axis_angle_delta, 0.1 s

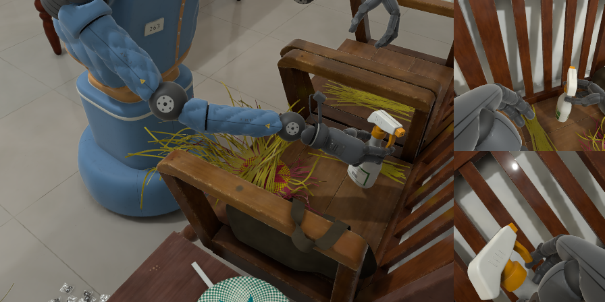R 839 74 189, 39 87 -31, 91 -41 -3, 37, tips 17 25 123, 27 89 125, 6 69 124, -14 43 57. L 691 252 355, -20 -52 -83, -96 -6 26, 60, tips 17 -9 124, 27 -85 125, 6 -85 125, -16 -85 121. Camera 991 -699 859, -45 55 -71, 78 63 0

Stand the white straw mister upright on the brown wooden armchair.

right position: 0.0 0.0 -2.0; rotation: -0.39 0.81 -0.43 0.2; gripper: 2.2; thumb: 0.5 2.2 -0.6; index: 0.0 -0.5 0.0; middle: 0.0 -1.3 -0.4; ring: 0.0 0.0 0.0
left position: 0.0 0.0 0.0; gripper: 6.0; thumb: 0.0 0.0 0.0; index: 0.0 0.0 0.0; middle: 0.0 0.0 0.0; ring: 0.0 0.0 0.0
